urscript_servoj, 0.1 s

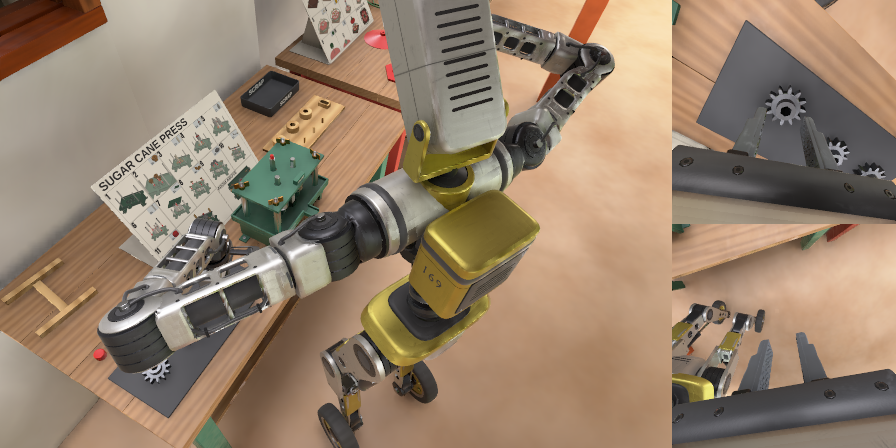R joints 132 77 -114 123 -73 99 20, 331 -320 308, 0 0 -100, 43 -90 0, 30. L joints 64 88 -95 127 -110 66 -87, 277 355 67, 0 0 -100, -77 64 0, 42. Torso joints 457. Base. Camera -267 455 975, 49 -38 -79, -56 -83 5
servoj([2.3020, 1.3465, -1.9856, 2.1493, -1.2810, 1.7357, 0.3441]) # right
rq_move(186) # right
servoj([1.1118, 1.5435, -1.6544, 2.2180, -1.9271, 1.1547, -1.5117]) # left
rq_move(158) # left
set_torso([0.457])
set_base([0.000, 0.000, 0.0000])

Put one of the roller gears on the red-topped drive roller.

servoj([1.0925, 1.5335, -1.6658, 2.1994, -1.9479, 1.1279, -1.5089]) # left
set_base([0.000, 0.000, 0.0002])
